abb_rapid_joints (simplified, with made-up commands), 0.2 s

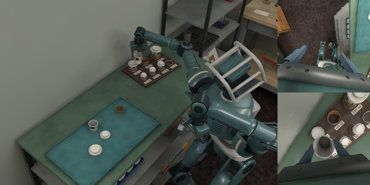R joints 84 112 -73 72 -103 96 -117, 152 -773 166, -5 -21 -98, -97 25 0, 64. L joints 156 31 -121 86 -37 105 -134, 377 176 428, 0 0 -100, 0 -100 0, 110. Torso joints 371. Base. Camera 952 791 1422, -34 -65 -67, -90 44 2
T_ROB_R: MoveAbsJ [83.9,112.2,-73.4,71.6,-102.5,95.6,-117.4], v10, fine, tool0;
T_ROB_R: g_MoveTo 63.7;
T_ROB_L: MoveAbsJ [156.3,30.8,-120.9,85.6,-37.3,104.8,-134.0], v10, fine, tool0;
T_ROB_L: g_MoveTo 110.0;
Set_torso [370.9];
Set_base [0.0,0.0,0.0];

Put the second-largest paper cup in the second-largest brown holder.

T_ROB_R: MoveAbsJ [84.7,112.5,-74.5,61.9,-103.5,92.7,-127.2], v300, fine, tool0;
T_ROB_R: g_MoveTo 63.2;
T_ROB_L: MoveAbsJ [156.3,31.0,-121.0,86.0,-37.4,104.5,-133.9], v10, fine, tool0;
Set_torso [373.2];
Set_base [0.1,0.0,0.0];
